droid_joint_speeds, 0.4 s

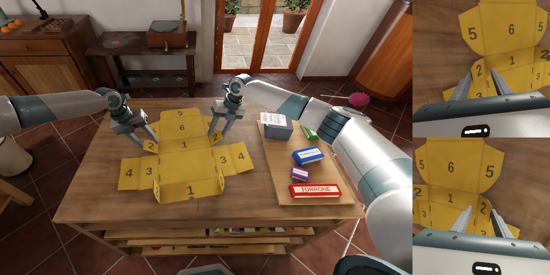R joints 65 30 -72 77 81 -77 40, 693 -144 55, 0 31 -95, 3 -95 -31, 56. L joints 84 33 -107 80 102 -55 43, 683 158 55, 1 -31 -95, 3 -95 31, 56. Torso joints 764. Base. Head -9 49. Camera 134 -12 687, 65 -10 -75, -15 -99 0

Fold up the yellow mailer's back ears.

[0.03, -0.09, 0.02, 0.03, 0.01, -0.01, 0.11, 0.80, 0.04, -0.09, 0.02, 0.01, 0.05, 0.02, 0.08, 0.80, 0.004, 0.000, 0.000, 0.000, 0.00, 0.00]
